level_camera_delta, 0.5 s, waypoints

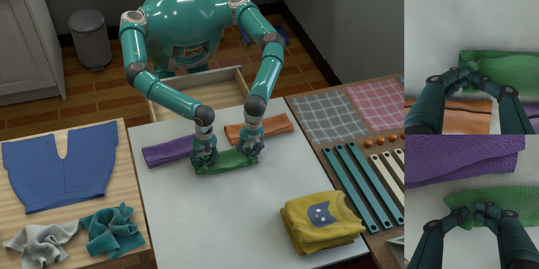R 37 1190 789, 4 99 -11, 96 0 28, 6, tips 0 -12 144, 12 11 145, -12 11 146. L 207 1190 835, 3 99 -11, -96 0 -28, 3, tips 0 9 143, 12 -10 145, -12 -12 145. Base. Camera 1993, 2 79 61, 100 -2 0

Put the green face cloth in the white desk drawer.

R500491500500500500494t500509497i500494498m500493497 L499492500500500500497t500493497i500507498m500508497
